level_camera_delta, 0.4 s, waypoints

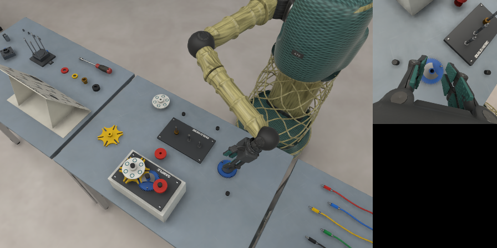R 181 1085 514, -46 89 5, 9 -1 100, 46. Camera 1173, 0 84 54, 100 0 0

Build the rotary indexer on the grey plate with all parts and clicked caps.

R493536498500501500500
